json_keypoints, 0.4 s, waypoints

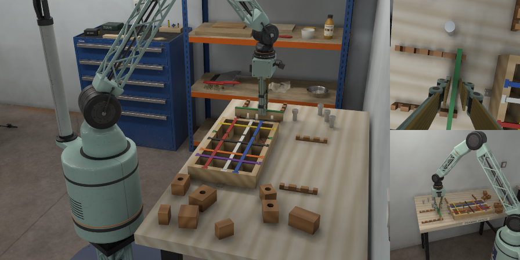R 691 -269 896, 0 0 -100, -90 -43 0, 24. Base. Camera -787 -1360 1682, 62 65 -44, 71 -71 -4
{"arm": {"points": [690.7, -269.3, 1016.2, 710.6, -259.9, 896.2, 670.8, -278.7, 896.2]}, "base": [0.0, 0.0, 0.000]}

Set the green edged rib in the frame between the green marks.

{"arm": {"points": [690.8, -269.4, 1015.2, 700.0, -265.1, 895.2, 681.9, -273.6, 895.2]}, "base": [0.0, 0.1, 0.000]}
